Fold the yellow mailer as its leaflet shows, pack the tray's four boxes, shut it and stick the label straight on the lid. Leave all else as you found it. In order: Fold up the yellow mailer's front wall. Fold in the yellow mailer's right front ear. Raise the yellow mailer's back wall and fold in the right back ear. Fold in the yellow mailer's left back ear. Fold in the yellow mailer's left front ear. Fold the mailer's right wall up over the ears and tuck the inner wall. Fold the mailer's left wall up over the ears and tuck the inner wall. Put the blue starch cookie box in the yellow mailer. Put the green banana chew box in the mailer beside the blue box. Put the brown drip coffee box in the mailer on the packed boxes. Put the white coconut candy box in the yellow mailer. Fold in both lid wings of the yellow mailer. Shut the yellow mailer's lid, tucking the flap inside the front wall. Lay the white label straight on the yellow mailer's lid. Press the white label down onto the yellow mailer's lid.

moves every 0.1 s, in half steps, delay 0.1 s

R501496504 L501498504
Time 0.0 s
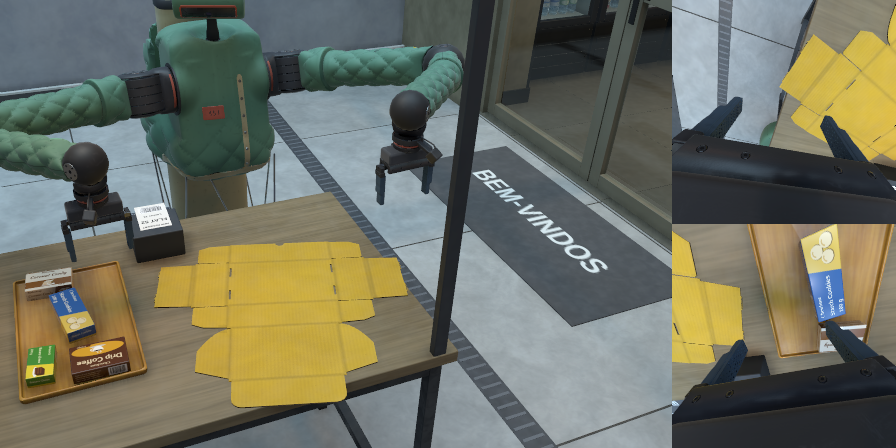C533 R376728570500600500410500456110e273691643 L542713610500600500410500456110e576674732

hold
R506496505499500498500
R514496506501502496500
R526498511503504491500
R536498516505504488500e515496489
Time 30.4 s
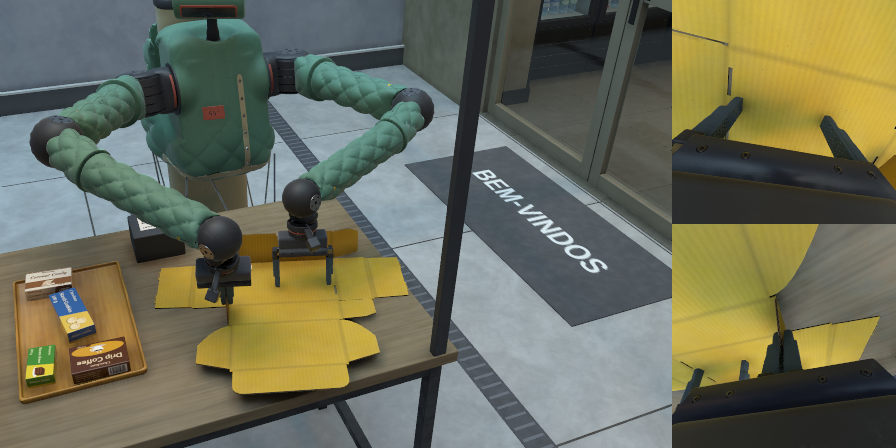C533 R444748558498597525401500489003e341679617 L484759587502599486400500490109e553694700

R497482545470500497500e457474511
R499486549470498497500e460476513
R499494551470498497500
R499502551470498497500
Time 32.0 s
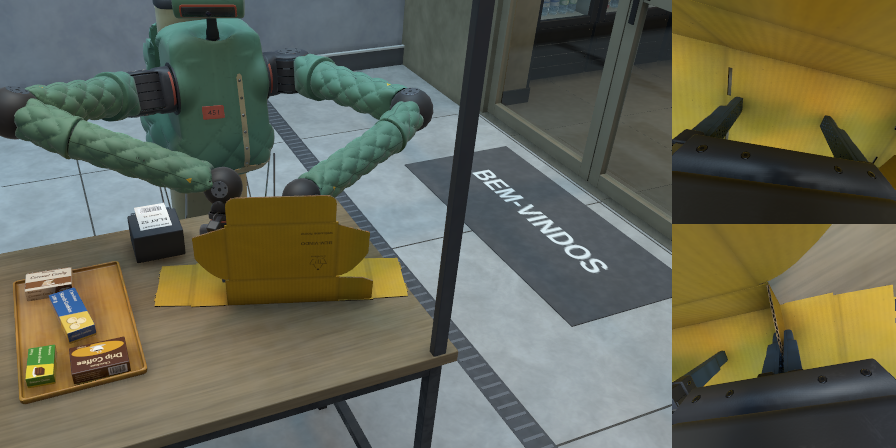C533 R441752579504594465401500490003e320669624 L484759587501599486400500491109e553694700

R503548503504502499500
R503546501502502499500
R503532501
R502520499
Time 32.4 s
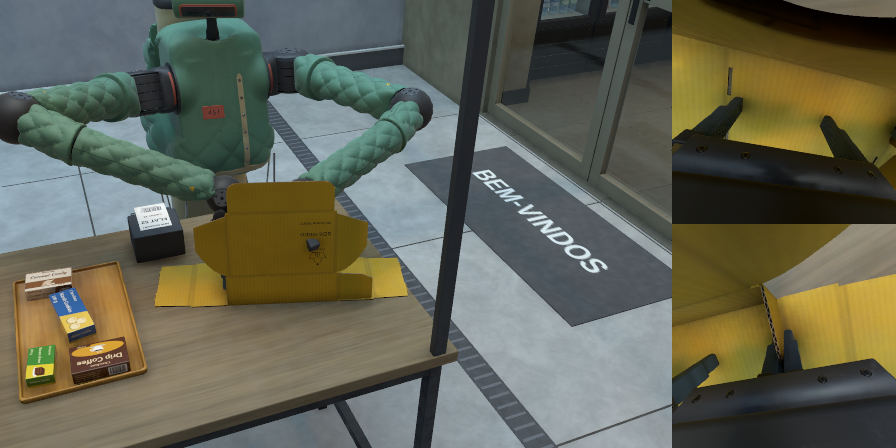C533 R441758579503594465400500491003e321671623 L484759587501599486400500491109e552694699

hold
hold
L516498503500498500460
L532476509501498508460
L566464517500500527460e551520542
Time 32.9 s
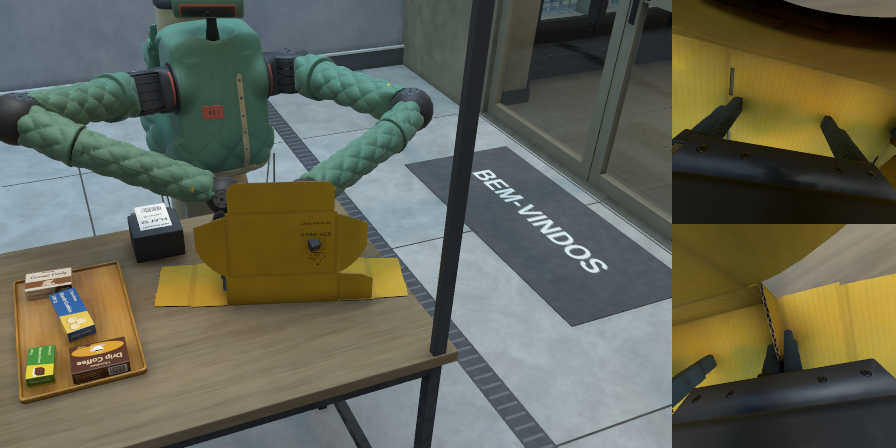C533 R442758579503594466400500491003e321671623 L487758587499599487400498490091e555695701

L592460525501502544460e574540567
L609468526502502552460
L612472521502504554460
L606484504504504551460
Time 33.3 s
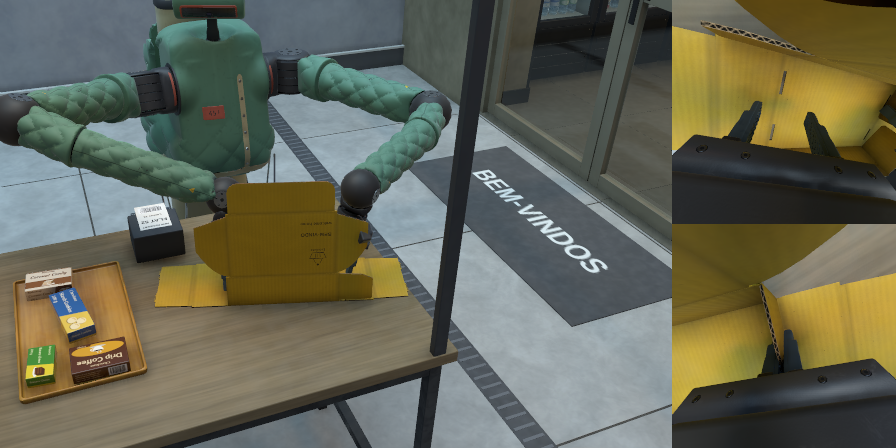C533 R442758579503594466400500491003e321672623 L507751591466593489407465492038e570705716

L606496485506504551462e507568508
Re515508493 L594508464504504547500e478562476
L579512445504504541500e449554445
L551514423503502524500e415534411
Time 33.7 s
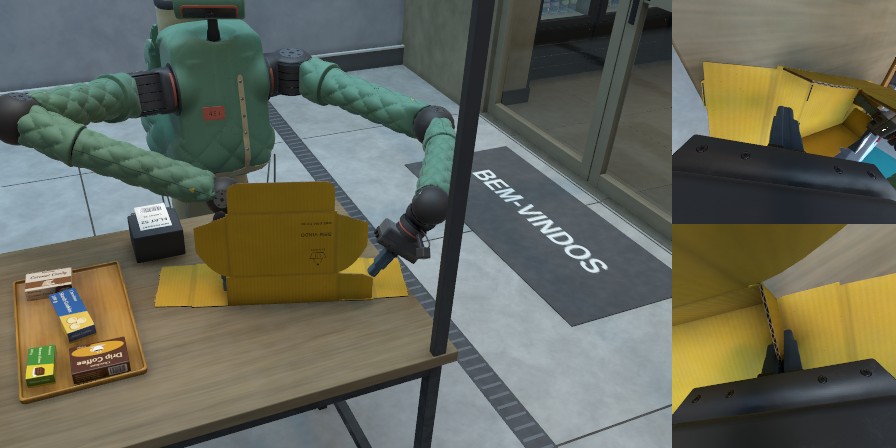C533 R442758579503594466400500491003e321671624 L528752585436577493424436493000e569716715

L519516408e390512390
L476512424500500500500e401498407
L447506458
L446502496
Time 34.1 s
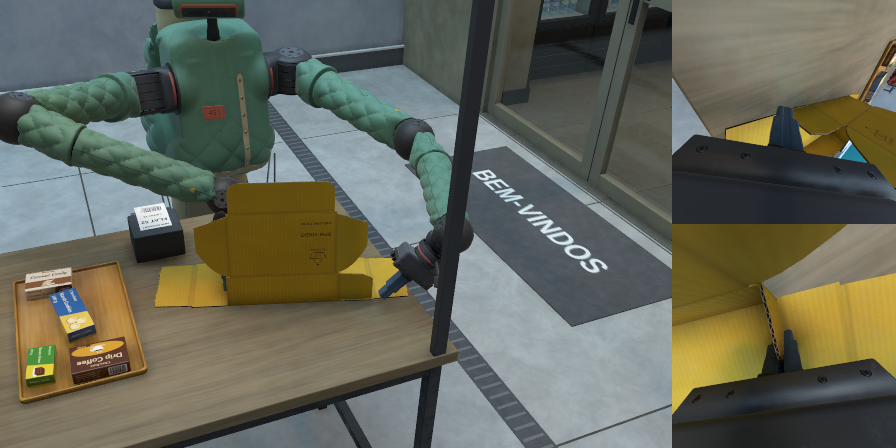C533 R442758579503594466400500491003e321671624 L526755570433574494426433492000e554717701

L455498525497498497500
L473500553490496488500
L478498570482492476500e578494580
L468496571475488462500e576470581
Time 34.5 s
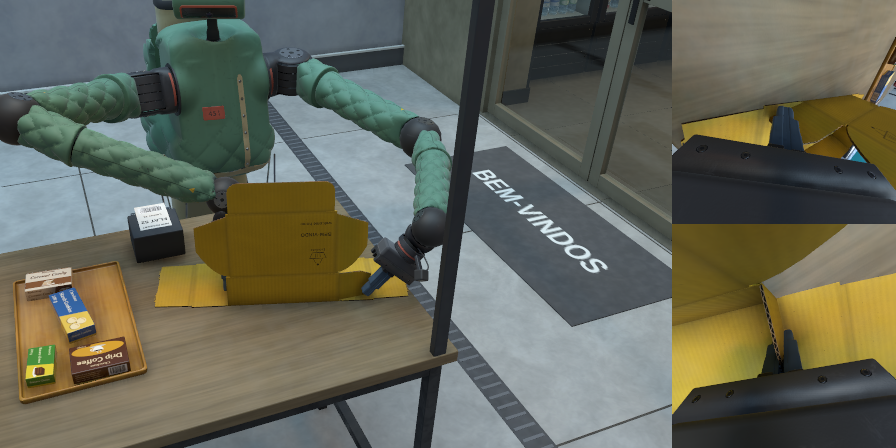C533 R442758579503594466400500491003e321671624 L519755578440579487421439495000e566717712

L447496565469486455500e560460569
L428498546470488457500e530464536
L422494525475492468500e506464505
L416500501486496481500e481482473
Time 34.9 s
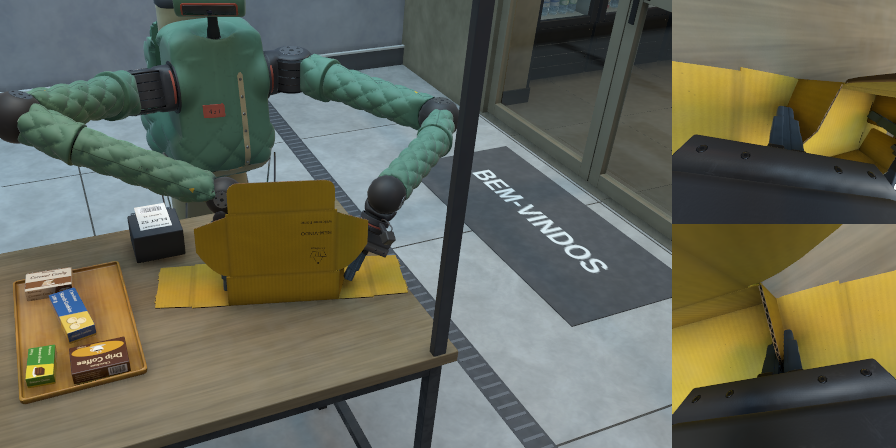C533 R442758579504594466400501491003e321671623 L506755588467588465407463497000e575708723

L422498481496498493500e461492449
L432498457
L448498447
L471496463
